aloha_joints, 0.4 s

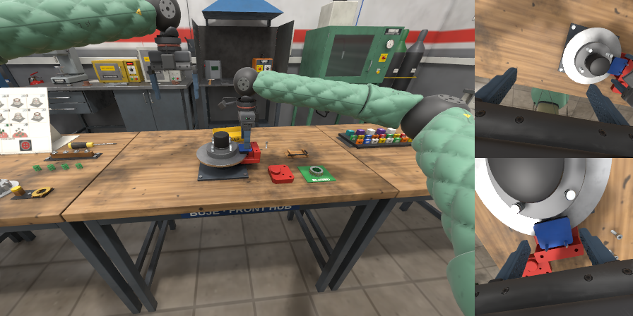R joints 101 37 -88 104 100 -96 -23, 753 -101 114, 0 0 -100, 100 -1 0, 78. L joints 119 36 -94 96 -65 100 -119, 750 124 288, 0 0 -100, 0 -100 0, 110. Torso joints 478. Base. Head -6 31. Camera 153 -9 409, 85 -9 -53, -10 -99 0
[2.082, 0.637, -1.647, 1.676, -1.143, 1.749, -2.080, 1.00, 1.770, 0.654, -1.538, 1.808, 1.753, -1.677, -0.396, 0.71, 0.478, 0.000, 0.000, 0.000, -0.101, 0.545]

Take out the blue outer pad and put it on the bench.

[2.082, 0.637, -1.648, 1.676, -1.143, 1.749, -2.080, 1.00, 1.772, 0.656, -1.554, 1.811, 1.751, -1.663, -0.397, 0.71, 0.478, 0.000, 0.000, -0.001, -0.101, 0.545]
